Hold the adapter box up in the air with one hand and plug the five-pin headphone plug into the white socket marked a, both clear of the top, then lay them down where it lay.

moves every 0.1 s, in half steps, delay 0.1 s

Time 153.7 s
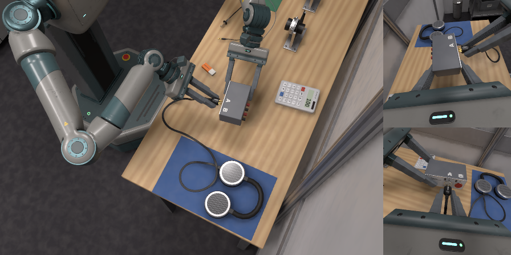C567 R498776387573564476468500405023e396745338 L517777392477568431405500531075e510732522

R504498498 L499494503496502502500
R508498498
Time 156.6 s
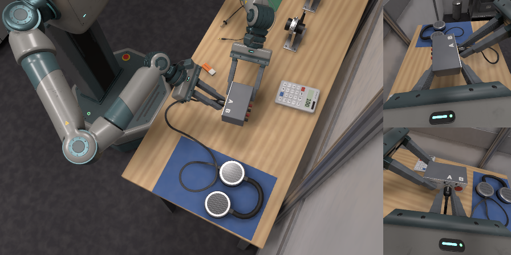C567 R504777385573565477469501405023e398745338 L519777391476568431405499532075e510733520

L483496502499512503500
R502496499 L480496506498506501500
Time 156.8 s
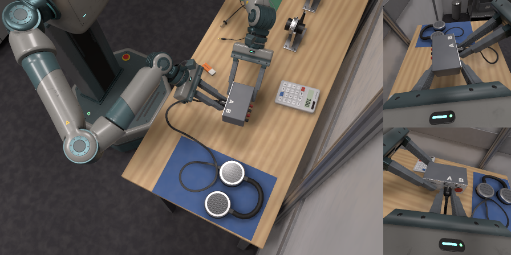C567 R505777385572565477469501405023e399744339 L519777391475568431405499532075e510733519

R487496505 L477494508497502499500
R475496509 L478494509497500499500
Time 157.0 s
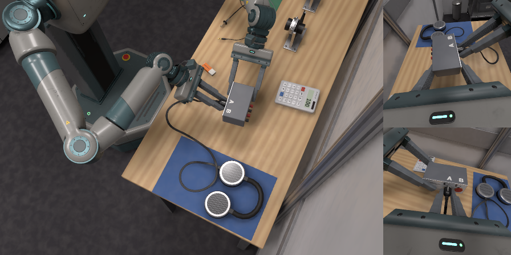C567 R504777385573565477469501405023e398744338 L519777391476568430405499532075e510733520

R470496511 L482494509499498498500
R476496510 L490494507499496498500
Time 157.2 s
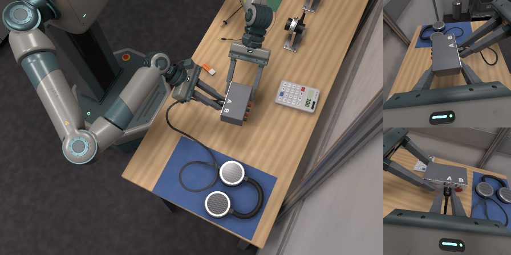C567 R502777385573564477469501405023e397745338 L517777392476568430405500532075e510733521

hold
R488496507
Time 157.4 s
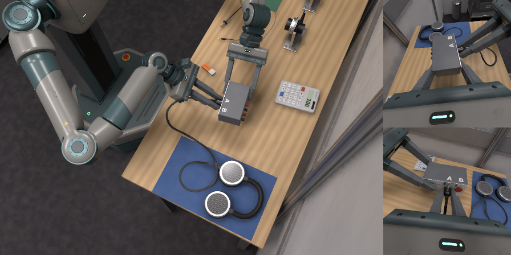C567 R501777386573564477469501405023e397745338 L516777392477568430405500532075e510733522

hold
hold
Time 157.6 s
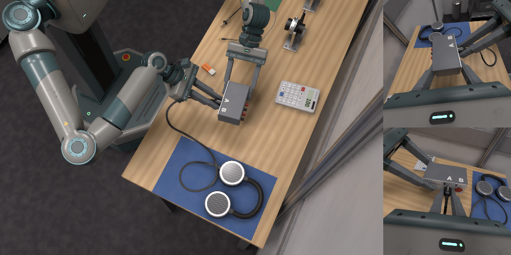C567 R501777386573564477469501405023e397745338 L515777392476568430405500532075e510733522

hold
R496496502 L507496501497496499500
R501496502500500500511 L507496501497498499500
hold
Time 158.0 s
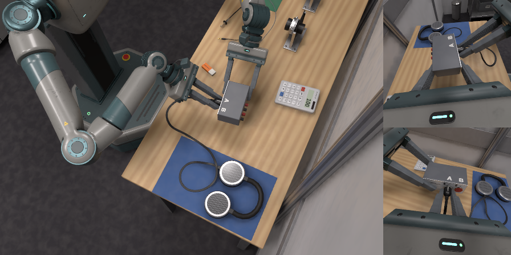C567 R501777386573564477469501405023e397745338 L516777392476568430405500532075e510733522

hold
hold
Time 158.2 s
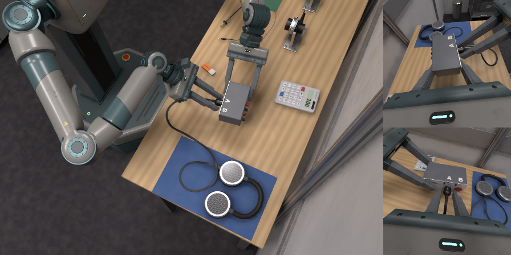C567 R501776386573564477469501405034e397745338 L517777392477568430405500531075e510733522

R496496502
R485486506 L499492503498500501500
R470474511 L496494502
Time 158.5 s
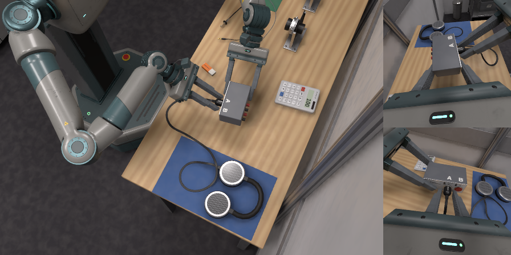C567 R501776386573564477469501405034e397745338 L517777392477568430405500531075e510733522

R452458516 L486500499
R439446521 L472508494496500502500
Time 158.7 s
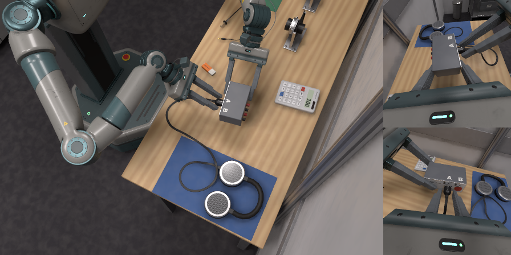C567 R499775386573564477469501405034e396744338 L517777392477568430405500531075e510733522

R431438523 L461522491
R425434526498500501521 L456538489494502501500
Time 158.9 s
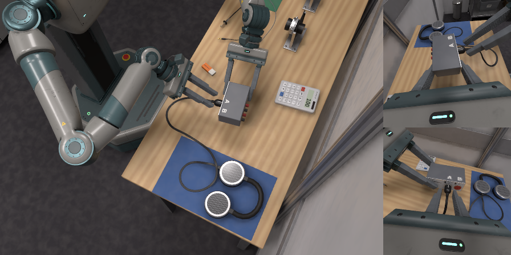C567 R494770388573564477469502405034e395741336 L515778391477568430405500531075e510734522

R429438524 L457556491494502501500
R434442521498500501528 L464568492
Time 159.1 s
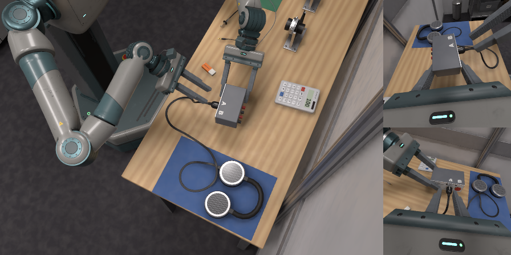C567 R488766390573564477469501405056e395739335 L511782390477567430405500532075e510736521

R446450517 L472570494
R457460516 L480568497496500502500
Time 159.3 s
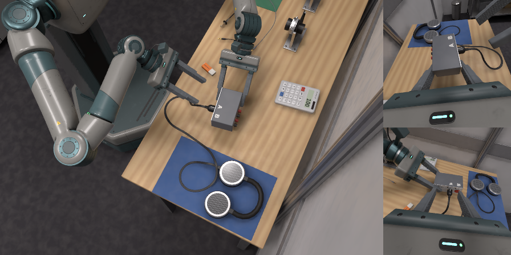C567 R483761391573564477469501405077e395736335 L509787389476567429405500532075e509740521

R470474511 L488560499
L492552502
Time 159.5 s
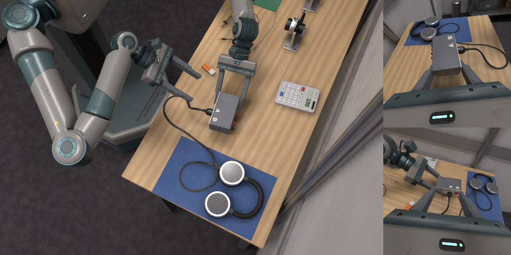C567 R480758392573564476469501405077e395735334 L507793389476566429405500532075e508744521

L495538503
L496528502
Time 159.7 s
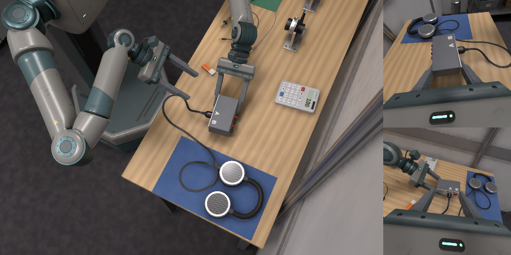C567 R479757393573564476469501405077e395734334 L507797389476566429405500532075e507746521

L496514502
hold
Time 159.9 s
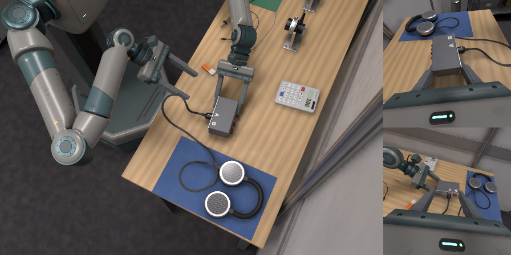C567 R479757393573564476469501405077e395734334 L507800389476566429405500532075e507747521

hold
hold
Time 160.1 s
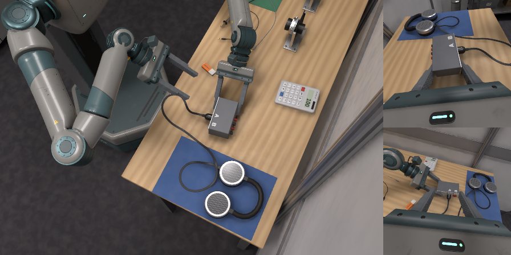C567 R479757393573564476469501405077e395734334 L507801389476566429405500532075e507747520

L496498502500500500534
hold
hold
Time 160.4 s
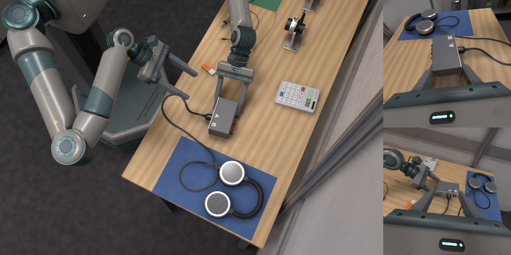C567 R479757393573564476469501405077e395734334 L507801389476566429405500532075e507747520

hold
hold
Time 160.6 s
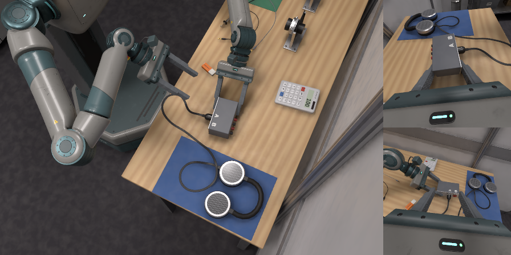C567 R479757393573564476469501405077e395734334 L507801389476566429405500532075e507747520

hold
hold
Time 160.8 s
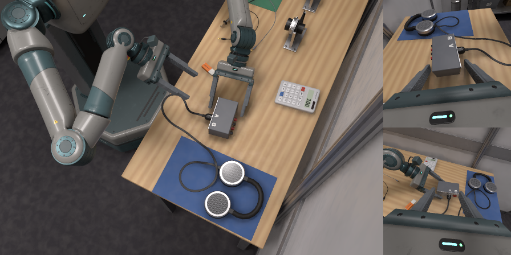C567 R479757393573564476469501405077e395734334 L507801389476566429405500532109e507747520

hold
L500496504500500500505
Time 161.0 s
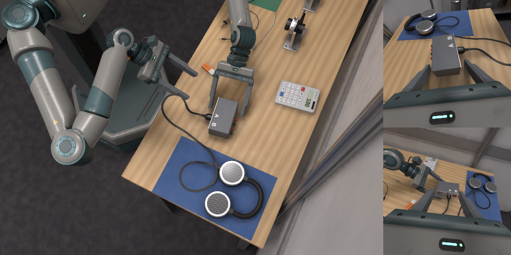C567 R479757393573564476469501405077e395734334 L507801389476566429405500532109e506747520

L506480520
L511460537500500500505
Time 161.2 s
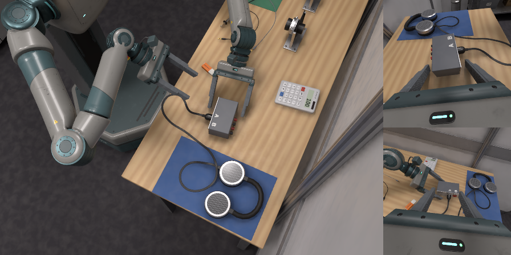C567 R479757393573564476469501405077e395734334 L507800389476566429405500532114e507747521

L518434559
L522416572500500500504e521450566
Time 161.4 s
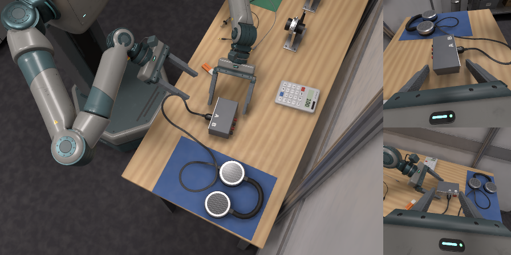C567 R479757393573564476469501405077e395734334 L508797393476566429405500532119e508745525

L523404574
L520404568500500500505
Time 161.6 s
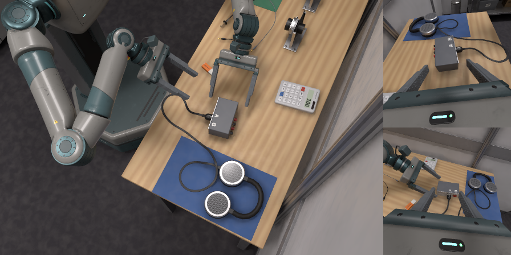C567 R479757393573564476469501405077e395734334 L510789399477566429405500531123e510740530

L516414555
L511428542
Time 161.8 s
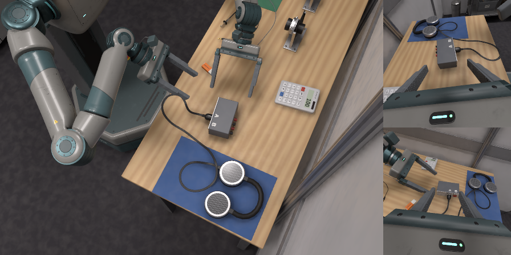C567 R479757393573564476469501405077e395734334 L512782403477566429405500531128e511736535

L506452528
hold
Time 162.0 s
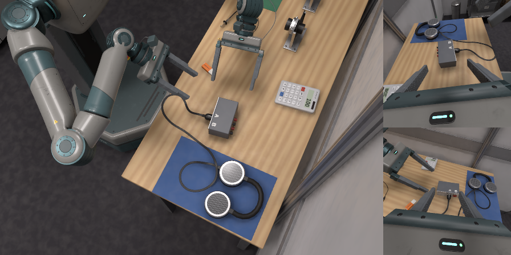C567 R479757393573564476469501405077e395734334 L512778406477566429405500531128e511734538

hold
hold
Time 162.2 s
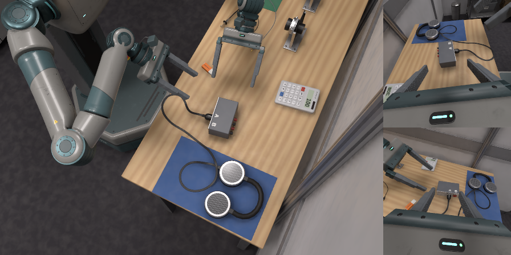C567 R479757393573564476469501405077e395734334 L513777407477566429405500531128e511733538

hold
hold
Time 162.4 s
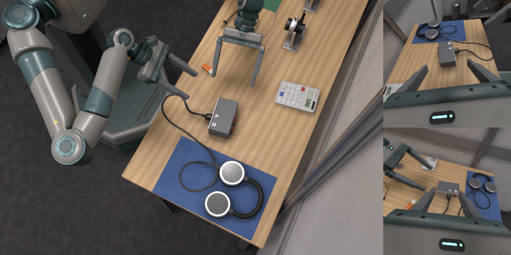C567 R479757393573564476469501405077e395734334 L513777407477566429405500531128e511733538

hold
hold
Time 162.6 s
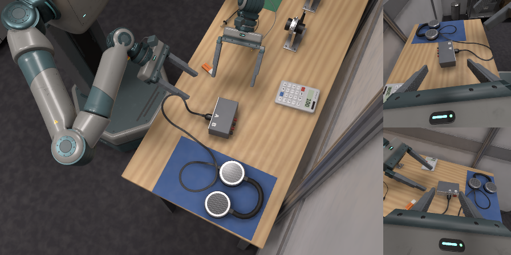C567 R479757393573564476469501405077e395734334 L513777407477566429405500531128e511733538

hold
hold
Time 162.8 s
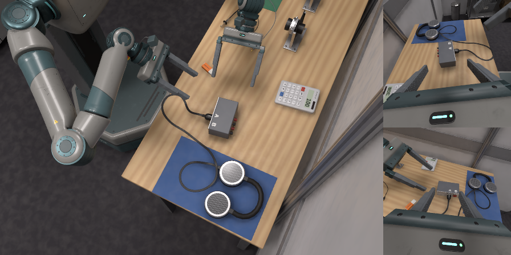C567 R479757393573564476469501405077e395734334 L513777407477566429405500531128e511733538

hold
hold
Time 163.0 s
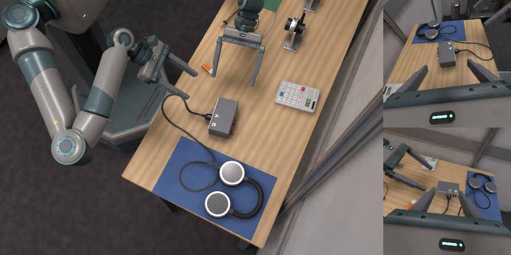C567 R479757393573564476469501405077e395734334 L513777407477566429405500531128e511733538

done
